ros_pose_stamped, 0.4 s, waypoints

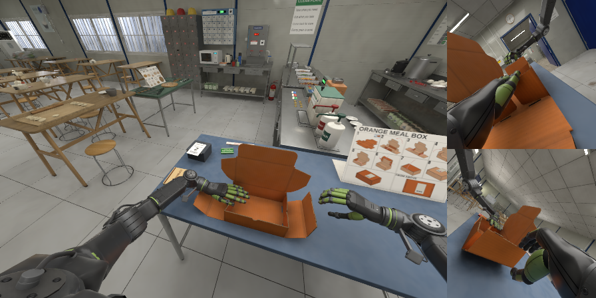R 507 -254 119, 23 65 -72, 19 70 69, 48, tips 15 16 124, 21 78 125, 4 79 125, -12 80 122, -27 79 109. L 476 109 5, -7 -58 -81, -5 81 -58, 27, tips 52 -105 74, 26 -140 101, 4 -153 102, -17 -145 98, -40 -123 85. Base. Camera 103 24 625, 76 23 -61, 29 -96 0
right_pose: {position: {x: 0.5069, y: -0.2543, z: 0.1193}, orientation: {x: 0.133, y: 0.918, z: 0.367, w: 0.071}}
right_gripper: {position: 0.0480}
right_thumb: {thumb_x: 0.0151, thumb_y: 0.0156, thumb_z: 0.1244}
right_index: {index_x: 0.0205, index_y: 0.0782, index_z: 0.1254}
right_middle: {middle_x: 0.0042, middle_y: 0.0791, middle_z: 0.1255}
right_ring: {ring_x: -0.0124, ring_y: 0.0803, ring_z: 0.1220}
right_little: {little_x: -0.0270, little_y: 0.0789, little_z: 0.1092}
left_pose: {position: {x: 0.4764, y: 0.1094, z: 0.0055}, orientation: {x: 0.011, y: -0.951, z: 0.305, w: 0.041}}
left_gripper: {position: 0.0267}
left_thumb: {thumb_x: 0.0517, thumb_y: -0.1051, thumb_z: 0.0741}
left_index: {index_x: 0.0263, index_y: -0.1403, index_z: 0.1009}
left_middle: {middle_x: 0.0040, middle_y: -0.1533, middle_z: 0.1021}
left_ring: {ring_x: -0.0174, ring_y: -0.1447, ring_z: 0.0976}
left_little: {little_x: -0.0400, little_y: -0.1229, little_z: 0.0849}
base: {forward: 0.0000, left: 0.0000, turn_left: 0.000}

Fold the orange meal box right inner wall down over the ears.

right_pose: {position: {x: 0.5081, y: -0.2647, z: 0.0750}, orientation: {x: 0.133, y: 0.922, z: 0.357, w: 0.071}}
right_gripper: {position: 0.0376}
right_thumb: {thumb_x: 0.0151, thumb_y: 0.0237, thumb_z: 0.1235}
right_index: {index_x: 0.0205, index_y: 0.0701, index_z: 0.1244}
right_middle: {middle_x: 0.0042, middle_y: 0.0727, middle_z: 0.1244}
right_ring: {ring_x: -0.0125, ring_y: 0.0753, ring_z: 0.1220}
right_little: {little_x: -0.0280, little_y: 0.0779, little_z: 0.1092}
left_pose: {position: {x: 0.4742, y: 0.1102, z: -0.0037}, orientation: {x: 0.016, y: -0.953, z: 0.299, w: 0.050}}
left_gripper: {position: 0.0284}
left_thumb: {thumb_x: 0.0498, thumb_y: -0.1042, thumb_z: 0.0771}
left_index: {index_x: 0.0265, index_y: -0.1432, index_z: 0.0972}
left_middle: {middle_x: 0.0040, middle_y: -0.1535, middle_z: 0.1019}
left_ring: {ring_x: -0.0173, ring_y: -0.1442, ring_z: 0.0982}
left_little: {little_x: -0.0408, little_y: -0.1212, little_z: 0.0869}
